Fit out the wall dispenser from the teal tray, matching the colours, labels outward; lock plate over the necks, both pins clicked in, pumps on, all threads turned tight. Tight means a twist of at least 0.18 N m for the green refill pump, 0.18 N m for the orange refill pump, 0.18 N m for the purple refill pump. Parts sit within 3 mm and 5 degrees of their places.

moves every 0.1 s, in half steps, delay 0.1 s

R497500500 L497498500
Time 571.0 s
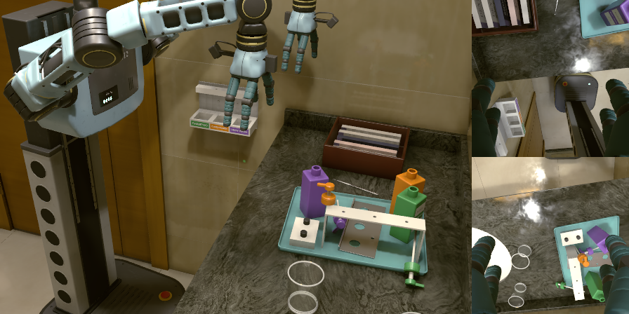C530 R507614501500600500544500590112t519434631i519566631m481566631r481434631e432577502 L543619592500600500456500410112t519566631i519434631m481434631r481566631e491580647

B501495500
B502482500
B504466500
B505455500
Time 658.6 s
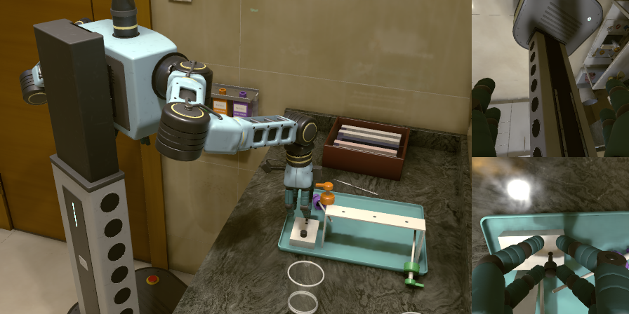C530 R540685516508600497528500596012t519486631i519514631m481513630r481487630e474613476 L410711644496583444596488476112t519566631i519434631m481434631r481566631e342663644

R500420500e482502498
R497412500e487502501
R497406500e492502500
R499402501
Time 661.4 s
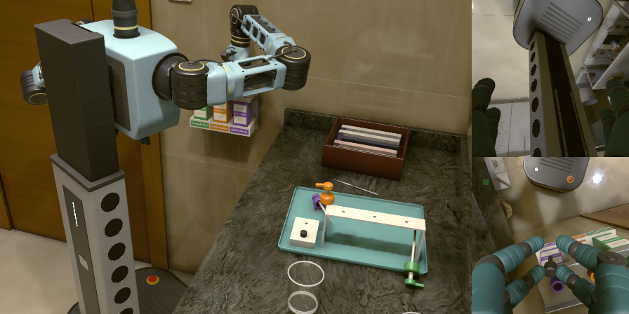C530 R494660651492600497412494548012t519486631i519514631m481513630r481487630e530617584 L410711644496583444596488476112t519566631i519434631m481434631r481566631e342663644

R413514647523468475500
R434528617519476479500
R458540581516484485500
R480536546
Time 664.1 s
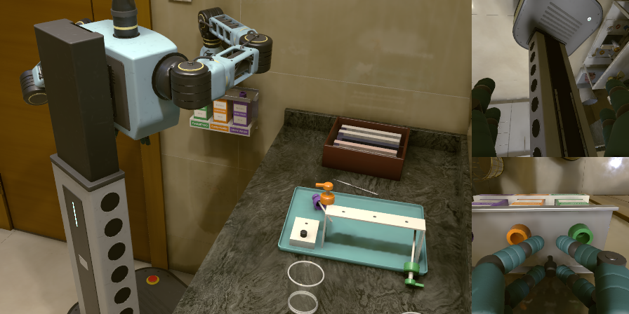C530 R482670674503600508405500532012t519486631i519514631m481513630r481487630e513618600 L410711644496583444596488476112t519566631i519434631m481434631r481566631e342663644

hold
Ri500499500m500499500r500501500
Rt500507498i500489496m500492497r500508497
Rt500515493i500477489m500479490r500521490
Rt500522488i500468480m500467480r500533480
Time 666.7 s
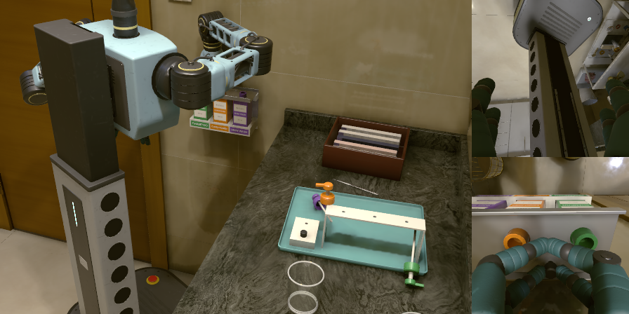C530 R482672674503600508405500532000t519492626i519503624m481513630r481487630e513620600 L410711644497583444596488476112t519566631i519434631m481434631r481566631e342663644

Rt500510494i500484488m500469481r500531481
Rt500505497i500492494m500476487r500524487
Rt500501499i500498497m500481491r500518491
Rt500498501i500502500m500485494r500514494
Rt500491503i500511504m500495498r500505498
Rt500487505i500518507m500502501r500497501
R500498497i500516506m500504501r500496501
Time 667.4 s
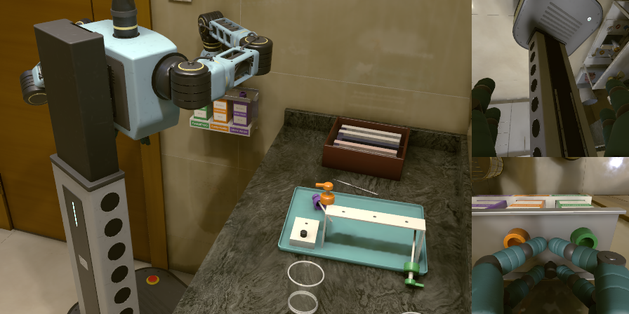C530 R482672674503600508405500532015t519484630i519515629m481515631r481485631e513620600 L410711644497583444596488476112t519566631i519434631m481434631r481566631e342663644

R500486497t500495502i500509503
R500472497r500498501
R500470497t500498501i500503502m500501500r500499500
Rt500500501i500500501
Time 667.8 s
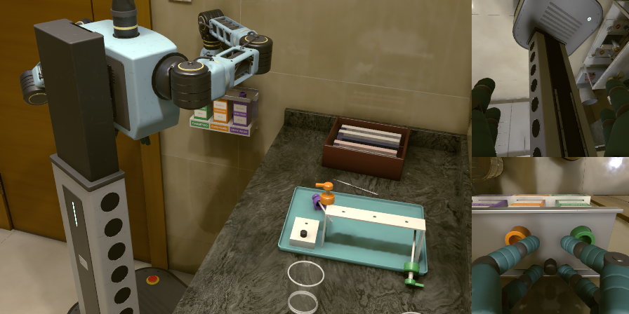C530 R482669674503600508405500532023t519480631i519519630m481517631r481483631e513618600 L410711644496583444596488476112t519566631i519434631m481434631r481566631e342663644

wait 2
Rt500501499i500499500
R500498497i500499500
Rt500501500
Rt500501500i500499500
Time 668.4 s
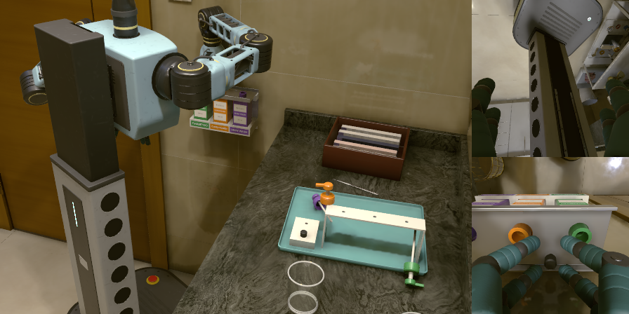C530 R482668674503600508405500532019t519483631i519517631m481517631r481483631e513618600 L410711644496583444596488476112t519566631i519434631m481434631r481566631e342663644

R500498497i500499500
Rt500501500
R500496497
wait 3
Rt500505500i500496500m500495500r500505500
R500500497i500495500
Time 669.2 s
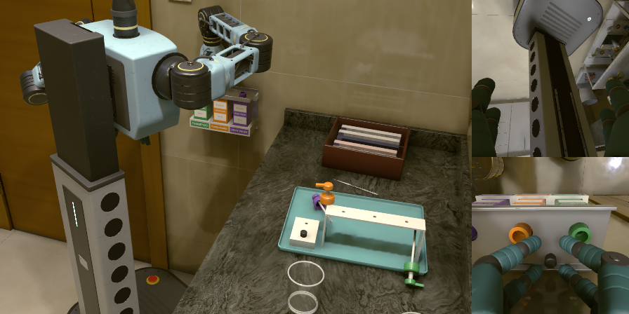C530 R482668674503600508405500532016t519484631i519517631m481516631r481483631e513618600 L410711644496583444596488476112t519566631i519434631m481434631r481566631e342663644

Rt500505500m500495500r500505500
Rt500505500i500495500m500495500r500505500
Rt500505500i500495500m500495500r500505500
Rt500505500i500495500m500495500r500505500
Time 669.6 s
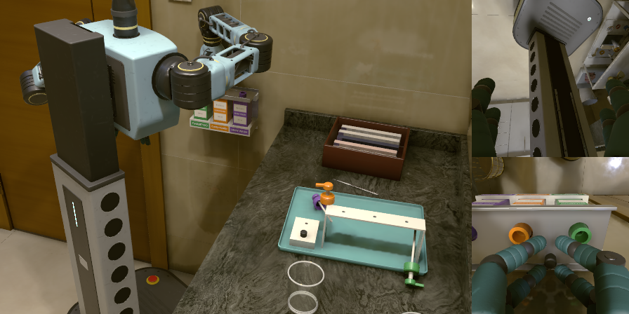C530 R482668674503600508405500532004t519491631i519511631m481510631r481490631e513618600 L410711644496583444596488476112t519566631i519434631m481434631r481566631e342663644

Rt500505500i500495500m500495500r500505500
Ri500495500m500495500r500505500
Rt500505498i500493497m500493497r500506497
R500502497t500512494i500483491m500483491r500517491
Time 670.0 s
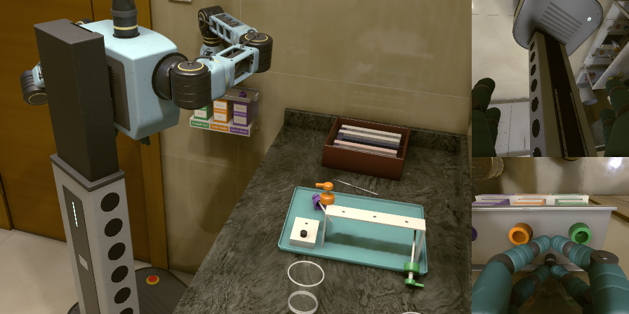C530 R482668674503600508405500532000t519495631i519507631m481506631r481494631e513618600 L410711644496583444596488476112t519566631i519434631m481434631r481566631e342663644

R500504497t500506498i500493497m500492497r500507497
R500508497t500504498i500495498m500495498r500505498
R500508497
R500508497t500503498i500495498r500505498
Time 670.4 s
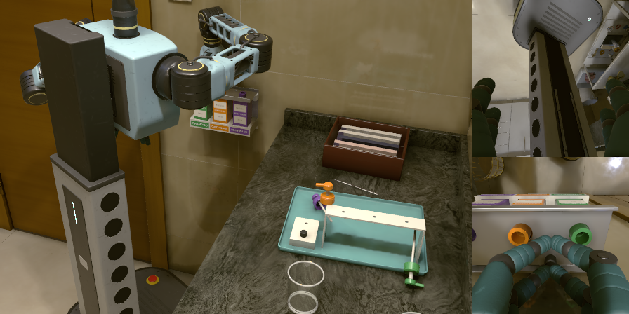C530 R482669674503600508405500532000t519495631i519507631m481506631r481494631e513618600 L410711644496583444596488476112t519566631i519434631m481434631r481566631e342663644

R500508497
R500510497m500495498
R500512497r500505498
R500514497r500505498
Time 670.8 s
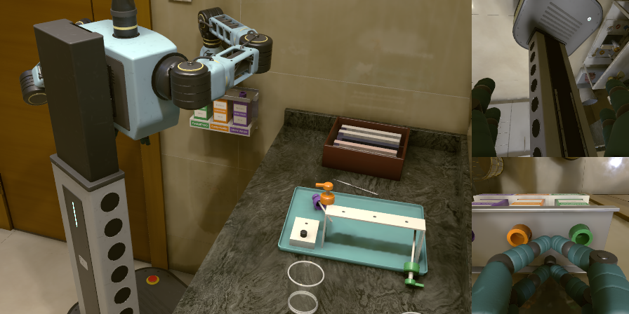C530 R482669674503600508405500532000t519495631i519507631m481506631r481493631e513618600 L410711644497583444596488476112t519566631i519434631m481434631r481566631e342663644

R500516497t500503499i500496498
R502516496
R502518496
R500520497r500505498
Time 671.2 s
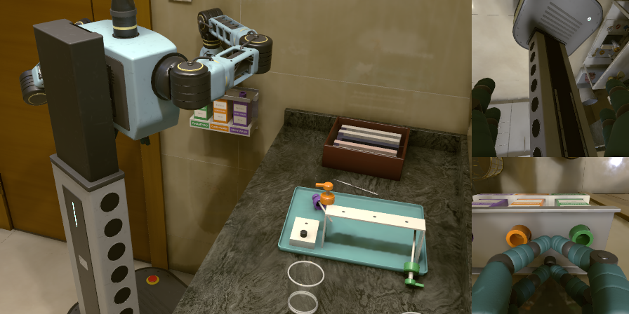C530 R482670674503600509405500532000t519495631i519507631m481506631r481493631e513619600 L410711644497583444596487476112t519566631i519434631m481434631r481566631e342663644

R500522497m500495498
R501524499
R501524499t500502498
R500520497i500496498
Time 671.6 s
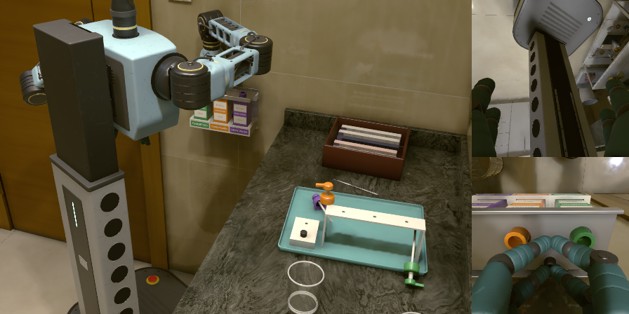C530 R482671674503600509405500532000t519495631i519507631m481507631r481493630e514619600 L410711644497583444596488476112t519566631i519434631m481434631r481566631e342663644

R500522497t500502499
R500524497
R500526497
R503528497m500494499r500507499
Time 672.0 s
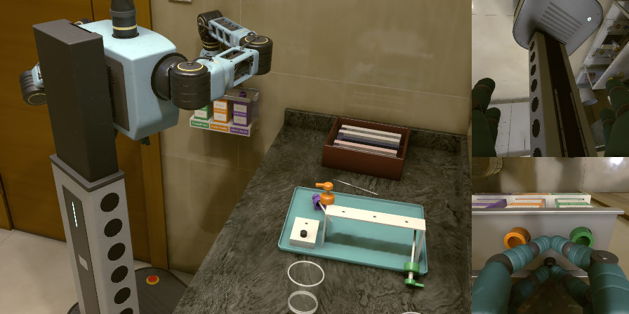C530 R482671674504599510405500532000t519494631i519507631m481506630r481492630e514619600 L410711644497583444596487476112t519566631i519434631m481434631r481566631e342663644

R503532497
hold
hold
hold
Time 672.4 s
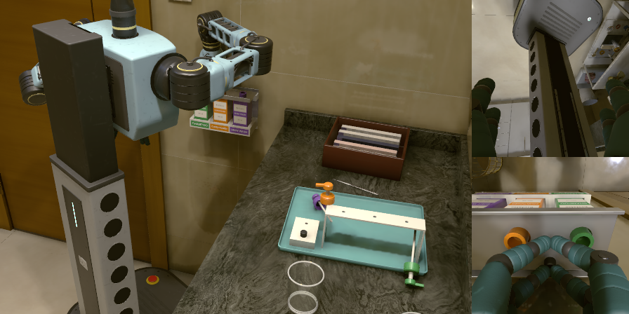C530 R482671674504599511405500532000t519494631i519507631m481507630r481492630e514619600 L410711643497583444596487476112t519566631i519434631m481434631r481566631e342663644

R503502500496500501500
hold
Ri500497498
hold
hold
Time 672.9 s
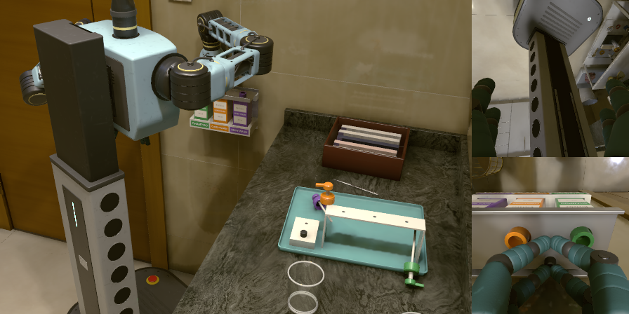C530 R482671674504599510405500532000t519494631i519507630m481507631r481493631e514619600 L410711644497583444596488476112t519566631i519434631m481434631r481566631e342663644

hold
R500482497496500501500t500500499i500499499m500496498r500504498
R502460496496494501500t500489501i500510501m500507500r500493500
R506440483494466500500t500475501i500523501m500520500r500479500
